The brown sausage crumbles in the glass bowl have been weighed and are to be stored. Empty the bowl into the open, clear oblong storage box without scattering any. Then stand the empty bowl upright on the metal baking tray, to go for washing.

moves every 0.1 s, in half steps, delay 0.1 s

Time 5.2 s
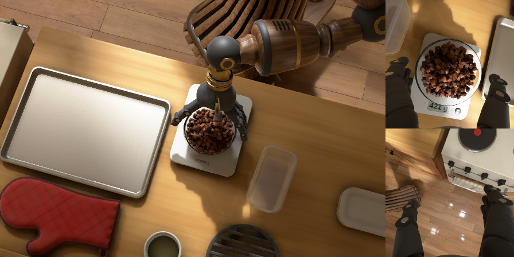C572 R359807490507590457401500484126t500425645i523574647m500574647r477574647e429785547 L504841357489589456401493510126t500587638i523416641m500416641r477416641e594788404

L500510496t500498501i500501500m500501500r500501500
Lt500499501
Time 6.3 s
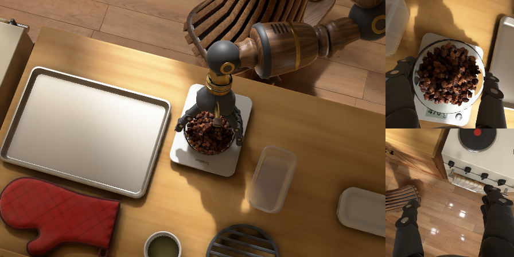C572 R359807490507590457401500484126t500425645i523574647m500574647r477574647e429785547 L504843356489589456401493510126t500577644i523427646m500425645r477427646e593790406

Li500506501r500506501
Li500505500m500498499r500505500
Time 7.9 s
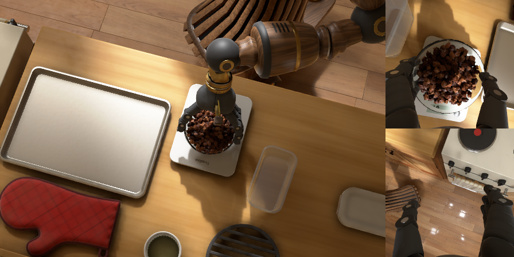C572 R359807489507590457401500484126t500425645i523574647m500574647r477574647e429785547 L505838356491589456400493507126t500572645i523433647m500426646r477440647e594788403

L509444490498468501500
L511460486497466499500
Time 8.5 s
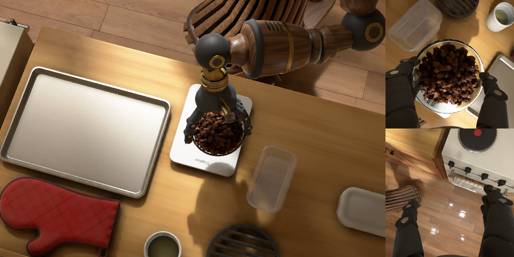C572 R360807489507590457401500484126t500425645i523574647m500574647r477574647e429785547 L509825351508589455405493469126t500572645i523433647m500426646r477440647e587786398

R499500503 L510492483505466502500
L510494483508466503500
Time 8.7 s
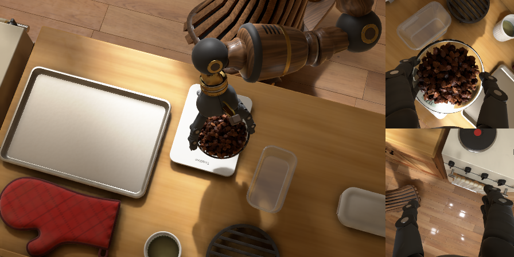C572 R360807489507590457401500484126t500425645i523574647m500574647r477574647e429785547 L510825349514590458411493456126t500572645i523433647m500426646r477440647e584787397

L512494484511466504500
L515496485511468506500
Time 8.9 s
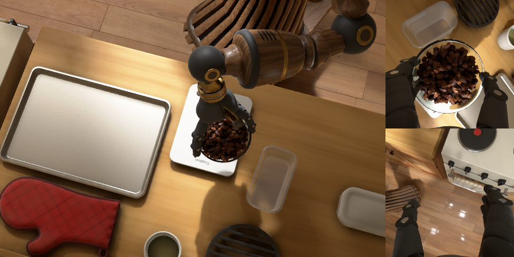C572 R359807489507590457401500484126t500425645i523574647m500574647r477574647e429785547 L511825347518591463417494444126t500572645i523433647m500426646r477440647e582787396

L517496484512468508500
L519496483513468510500t500469506i500519504r500521502
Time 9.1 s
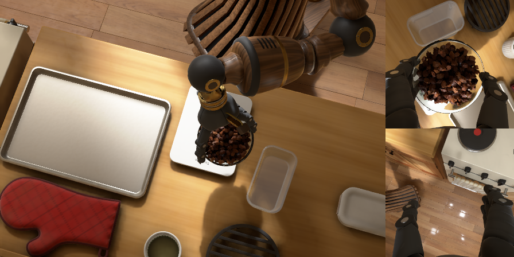C572 R359807489507590457401500484126t500425645i523574647m500574647r477574647e429785547 L513825345520593470425495434126t500572645i523433647m500426646r477440647e581785394

L516496482513468510500
L512500484514468511500
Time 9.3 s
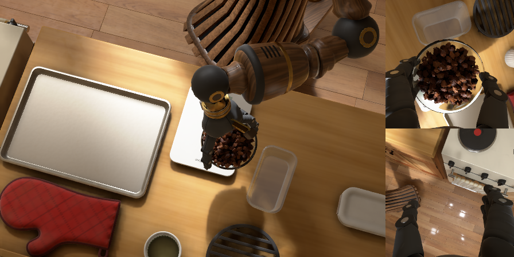C572 R360807489507590457401500484126t500425645i523574647m500574647r477574647e429785547 L515825343520595477434496425126t500572645i523433647m500426646r477440647e581782391

L512502484513470514500
L516500482510470513500
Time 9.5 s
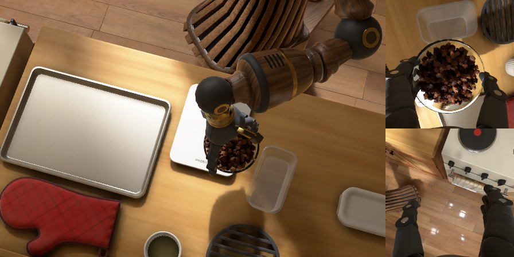C572 R359807489507590457401500484126t500425645i523574647m500574647r477574647e429785547 L516825341518597485444497417126t500572645i523433647m500426646r477440647e581779389

L516500482509468511500
L514502483509470511500
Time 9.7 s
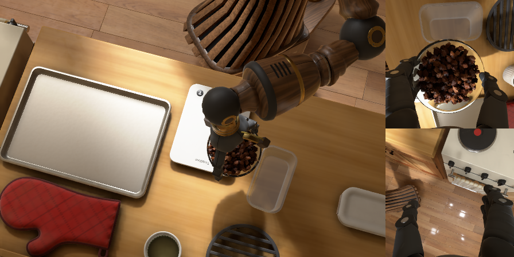C572 R359807489507590457401500484126t500425645i523574647m500574647r477574647e429785547 L518826339515598491454498411126t500572645i523433647m500426646r477440647e583775387

L514502483507472510500
L513502485503476507500
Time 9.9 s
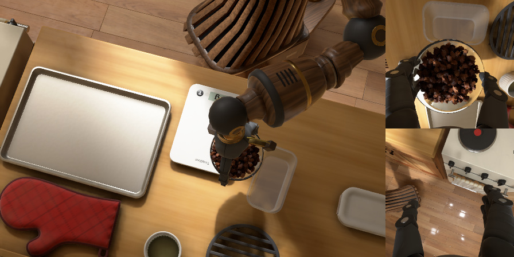C572 R360807489507590457401500484126t500425645i523574647m500574647r477574647e429785547 L519826338512599495463500407126t500572645i523433647m500426646r477440647e584772386

L509502490502482504500
L506500493501490502500
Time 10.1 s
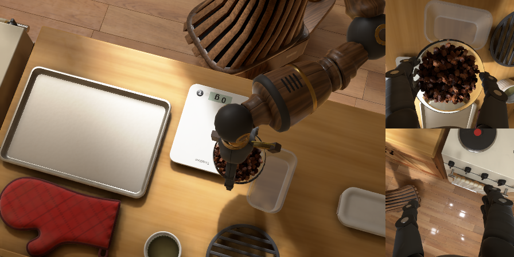C572 R359807489507590457401500484126t500425645i523574647m500574647r477574647e429785547 L520827336510599497472500404126t500572645i523433647m500426646r477440647e586770385

L504496498498496501500
hold
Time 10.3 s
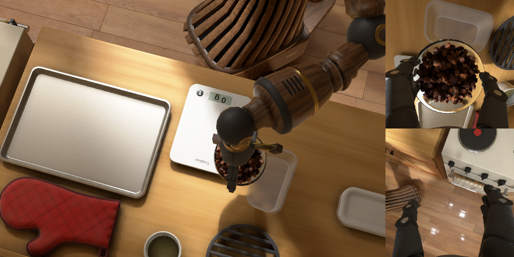C572 R360807489507590457401500484126t500425645i523574647m500574647r477574647e429785547 L521828335509600498476500403126t500572645i523433647m500426646r477440647e586770385

L501496502500500500500
hold
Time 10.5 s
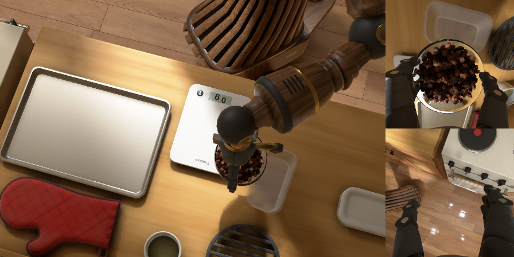C572 R359807489507590457401500484126t500425645i523574647m500574647r477574647e429785547 L521827335509600497477500403126t500572645i523433647m500426646r477440647e586769385

hold
L500496500505496506500i500520504m500513505
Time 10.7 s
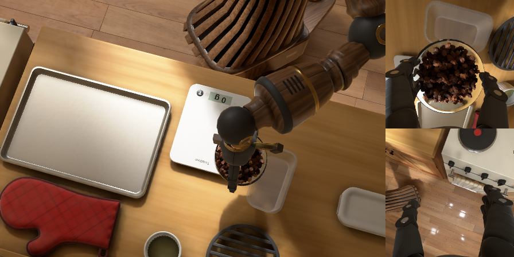C572 R359807489507590457401500484126t500425645i523574647m500574647r477574647e429785547 L521827335509600498477500403126t500572645i523433647m500426646r477440647e586769385

L503498501510492513500
R503498501 L507500501514486518500
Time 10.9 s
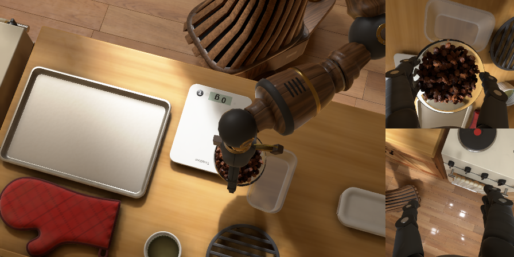C572 R359808489507590457401500484126t500425645i523574647m500574647r477574647e429785547 L520828335506600501479502402126t500572645i523433647m500426646r477440647e587768385

L509502500519482522500t500470506
R500498500 L510502498520482524500
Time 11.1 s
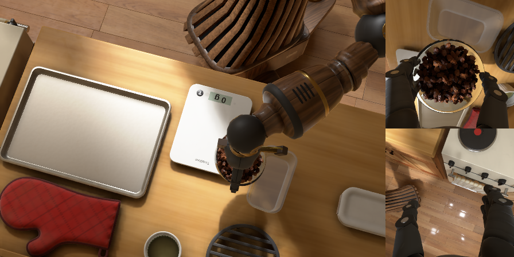C572 R360807490507590457401500484126t500425645i523574647m500574647r477574647e429785547 L521828335499600507484507402126t500573645i523434647m500426646r477440647e589765384

L509502496520482524500
R500500500 L509500496518488525500
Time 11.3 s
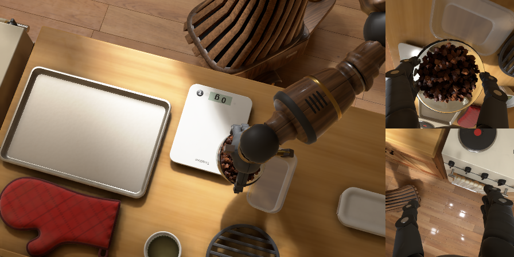C572 R360807490507590457401500484126t500425645i523574647m500574647r477574647e429785547 L522829335489598514490513401126t500573645i523434647m500426646r477440647e591760383

L509496496513494525500
L510492498510496522500
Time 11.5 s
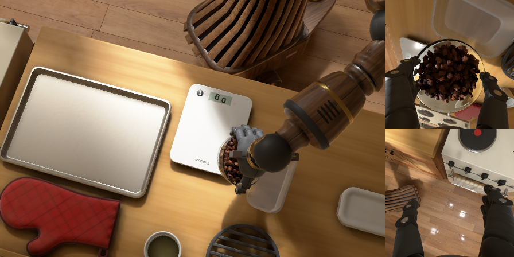C572 R359807489507590457401500484126t500425645i523574647m500574647r477574647e429785547 L522829335482596519493518402126t500573645i523434647m500426646r477440647e594756382

L510492498509496520500
L510492498510498517500
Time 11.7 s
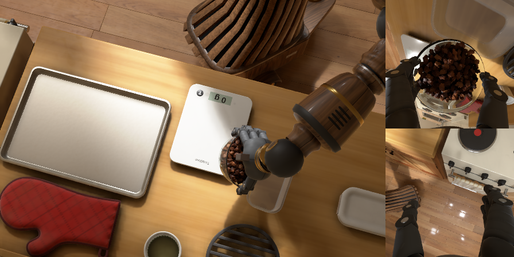C572 R360807489507590457401500484126t500425645i523574647m500574647r477574647e429785547 L524829334472593523493522403126t500573645i523434647m500426646r477440647e595751382

L509492496507500516500
L507492497507500515500
